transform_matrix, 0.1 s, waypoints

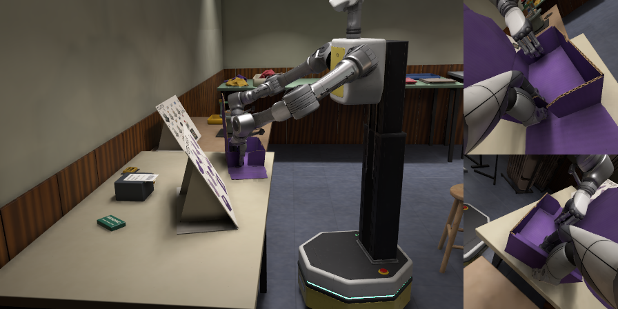R 556 -128 821, 0 -8 -100, 0 100 -8, 26, tips 15 29 134, 25 72 135, 7 72 135, -11 72 131. L 582 96 798, 1 0 -100, -24 97 0, 0, tips 17 -40 134, 24 -53 135, 6 -53 133, -11 -52 131. Base. Camera 694 1998 1385, -4 -96 -28, -100 5 -3
right matrix: -1.000 -0.004 0.002 0.556 -0.004 0.996 -0.085 -0.128 -0.002 -0.085 -0.996 0.821; gripper: 0.026; thumb: 0.015 0.029 0.134; index: 0.025 0.072 0.135; middle: 0.007 0.072 0.135; ring: -0.011 0.072 0.131
left matrix: -0.970 -0.242 0.010 0.582 -0.242 0.970 -0.002 0.096 -0.010 -0.005 -1.000 0.798; gripper: 0.000; thumb: 0.017 -0.040 0.134; index: 0.024 -0.053 0.135; middle: 0.006 -0.053 0.133; ring: -0.011 -0.052 0.131
base: 0.000 0.000 0.000

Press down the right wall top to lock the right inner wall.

right matrix: -1.000 -0.023 0.000 0.545 -0.023 0.995 -0.102 -0.129 0.002 -0.102 -0.995 0.855; gripper: 0.027; middle: 0.007 0.071 0.135; ring: -0.011 0.071 0.131
left matrix: -0.969 -0.248 0.004 0.581 -0.248 0.969 -0.003 0.098 -0.003 -0.004 -1.000 0.784; thumb: 0.021 -0.072 0.119; index: 0.020 -0.035 0.127; middle: 0.006 -0.047 0.131; ring: -0.011 -0.048 0.129
